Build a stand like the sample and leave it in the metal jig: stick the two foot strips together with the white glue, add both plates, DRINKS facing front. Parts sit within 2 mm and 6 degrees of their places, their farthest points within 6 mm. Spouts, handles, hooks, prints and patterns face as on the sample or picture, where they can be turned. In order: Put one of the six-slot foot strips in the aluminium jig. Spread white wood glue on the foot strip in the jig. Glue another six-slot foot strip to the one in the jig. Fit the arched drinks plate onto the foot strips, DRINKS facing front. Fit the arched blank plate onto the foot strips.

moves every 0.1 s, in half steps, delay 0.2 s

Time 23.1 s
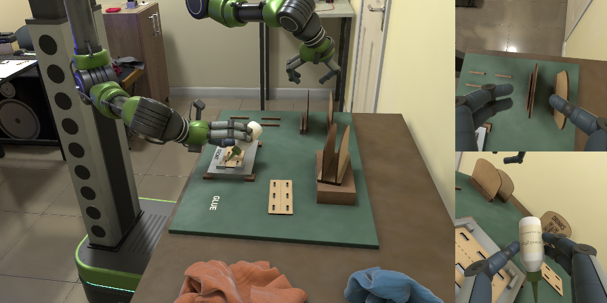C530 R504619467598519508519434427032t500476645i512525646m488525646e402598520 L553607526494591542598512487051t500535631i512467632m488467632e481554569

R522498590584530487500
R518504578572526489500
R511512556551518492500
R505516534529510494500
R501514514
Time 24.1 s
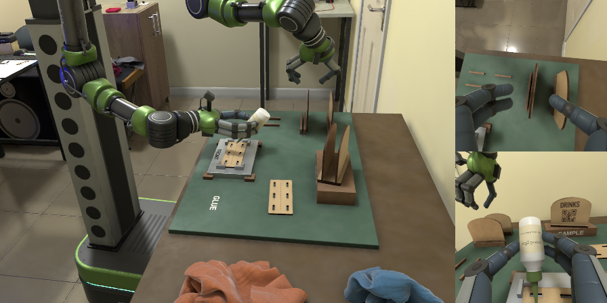C530 R510621488599509491491500400032t500476645i512525646m488525646e389597532 L553607526494591542598512487051t500535631i512467632m488467632e481554569

hold
Lt500502502i500498502m500498502
Lt500511509i500489509m500489509
Lt500526514i500475514m500475514
Lt500533512i500468512m500468512
Lt500527505i500473505m500473505
Li500485501m500485501
Lt500507499i500493500m500493500
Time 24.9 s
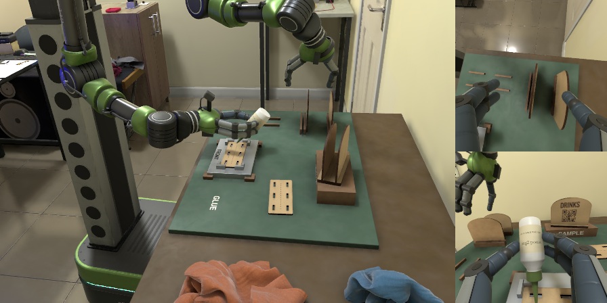C530 R510621488599509491491500400032t500476645i512525646m488525646e389597532 L553607526494591542598512487110t500565646i512437647m488437647e481554569

Li500497500
Lm500499500
R499500504 Lt500490500i500509500m500509500
R500504506 Lt500488500i500512500m500512500
R502508507 Lt500489500i500511500m500511500
R500510506 Lt500489499i500510499m500510499
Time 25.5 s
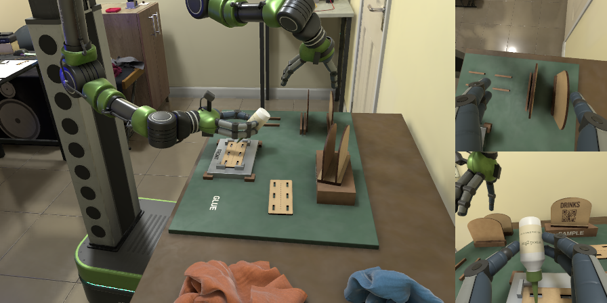C530 R510621489599509491491500400032t500476645i512525646m488525646e389597532 L553607526494591542598512487116t500567646i512434647m488434647e481554569

R500508497 Lt500489500i500511500m500510500
R495504485 Lt500489500i500511500m500511500
R493500472 Lt500498500i500501500m500501500
R491498462 Lt500495500i500503500m500504500
R491498457 Li500504500m500504500
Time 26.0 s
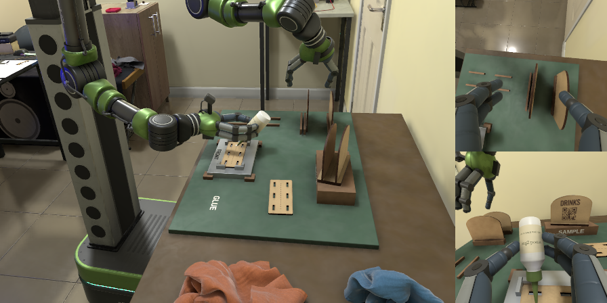C530 R510623488599509491491500400032t500476645i512525646m488525646e390597531 L553607526494591542598512487088t500553646i512448647m488448647e481554569

R491498454 Li500504500m500504500
R489498452 Li500501500m500501500
R489498452 Lt500495500i500503500m500503500
R491498454 Lt500498500i500501500m500501500
R491498454 Lt500495500i500504500m500504500
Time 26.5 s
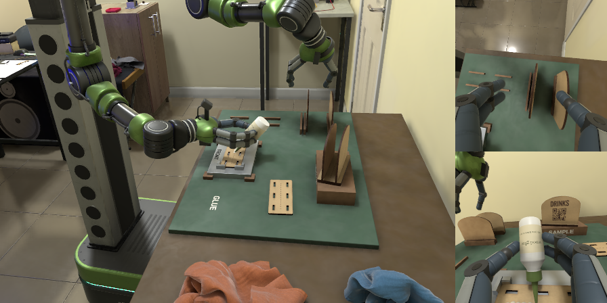C530 R508623479599508491491500400032t500476645i512525646m488525646e394598529 L553607526494591542598512487082t500549646i512451647m488451647e481554569

R491496454 Lt500502500i500500499m500501500
R489498452
R491492459 Li500499500m500499500
R493482472
R495478485
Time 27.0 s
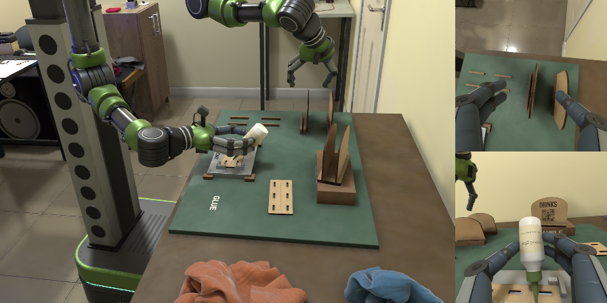C530 R506623469599508491491500400032t500476645i512525646m488525646e399598524 L553607526494591542598512487078t500548646i512453646m488453647e481554569

R497480494
hold
hold
hold
hold
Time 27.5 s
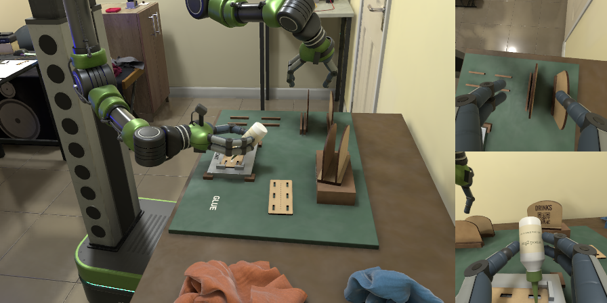C530 R506620466599509491491500400032t500476645i512525646m488525646e400598523 L553607526494591542598512487079t500549646i512452647m488453647e481554569

R497490500493498502500 Lt500492500i500508500m500508500
R496484496485494502500 Lt500488500i500512500m500511500
R492482485463486505500 Lt500488500i500512500m500511500
R490488475442478507500 Lt500488500i500512500m500512500
R487496467423472511500 Lt500488500i500512500m500512500
R485500463413468513500 Lt500488500i500512500m500512500
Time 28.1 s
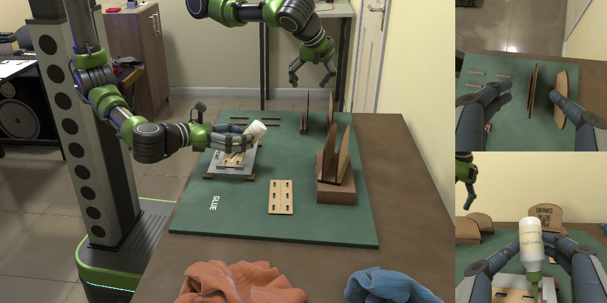C530 R505618464599509494495489401032t500476645i512525646m488525646e401598522 L553607526494591542598512487057t500537646i512463647m488463647e481554569

R484504461410466513500 Lt500488500i500512500m500513500
R484504461407464513500 Lt500498500i500501500m500502500
R484506461407464513500 Lt500495499i500504499m500504499
R484504461407466513500 Lt500496500i500504500m500505500
R485504463407466513500 Lt500495500m500506500
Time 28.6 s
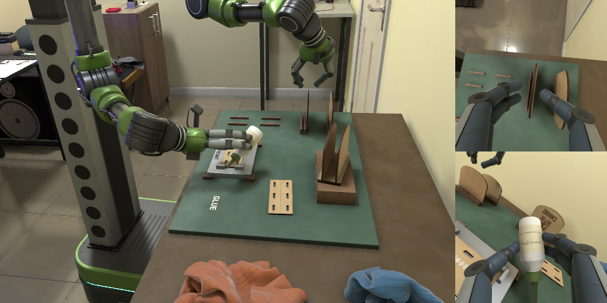C530 R502619456598519510521431431032t500476645i512525646m488525646e406598512 L553607526494591542598512487030t500523646i512476647m488477647e481554569

R485504463407466513500 Li500504500
R485504463407466513500 Lt500497499m500502499
R485504463407466513500 Lt500499500i500502500m500501500
R485504463407466513500
R484504464407466513500
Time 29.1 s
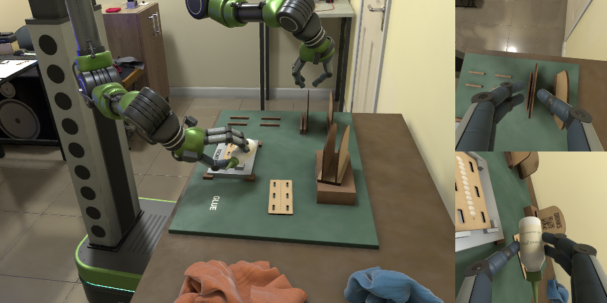C530 R500621449593534515536408485032t500476645i512524646m488525646e408597510 L553607526494591542598512487019t500518645i512482647m488483646e481554569

R486504465407464513500
R486504465407464513500
R486506465407466513500
R486506465406466512500
R484506467406466512500
